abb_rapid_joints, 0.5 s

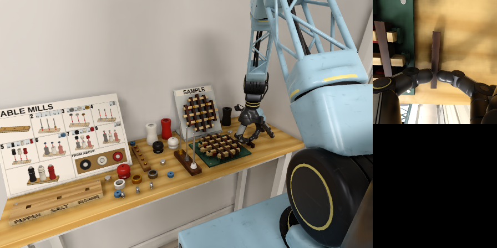R joints 16 41 -13 109 13 30 47, 632 -285 19, 1 -4 -100, 10 -99 4, 5, tips 0 -16 158, 30 121 160, 0 13 160, -30 119 162. Torso joints 524. Base. Camera -73 313 547, 83 -34 -44, -38 -93 -1
MoveAbsJ [15.7,40.9,-12.9,108.7,13.1,30.1,47.4], vmax, fine, tool0;
g_MoveTo 5.0;
Set_thumb [0.0,-15.7,157.6];
Set_index [30.3,120.6,160.2];
Set_middle [0.0,12.6,159.5];
Set_ring [-30.3,118.7,162.2];
Set_torso [524.2];
Set_base [0.0,0.0,0.0];

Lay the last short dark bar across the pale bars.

MoveAbsJ [13.5,37.7,-14.1,109.7,12.6,32.4,49.1], vmax, fine, tool0;
g_MoveTo 0.0;
Set_thumb [0.0,-10.2,155.3];
Set_index [30.3,108.8,169.1];
Set_middle [0.0,3.8,155.4];
Set_ring [-30.3,109.4,168.7];
